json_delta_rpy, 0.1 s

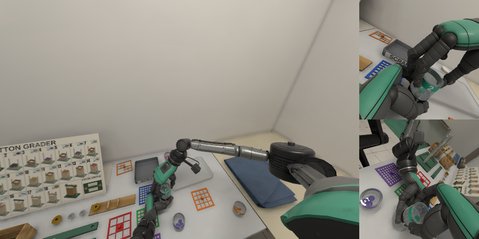R 408 -105 99, 0 0 -100, -17 99 0, 40, tips 15 17 124, 24 71 125, 6 74 125, -10 43 56, -22 42 51. L 416 -115 46, 30 -87 -40, -94 -33 0, 32, tips 15 -21 124, 24 -66 125, 6 -70 125, -10 -42 56, -22 -42 51. Base. Camera 103 -36 618, 80 -35 -48, -39 -92 2

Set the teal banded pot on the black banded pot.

{"right": {"position": {"x": 0.1, "y": 0.7, "z": 0.8}, "rotation": {"roll": 0.1, "pitch": -0.1, "yaw": -9.3}, "grip": 0.26}, "left": {"grip": 0.18}}
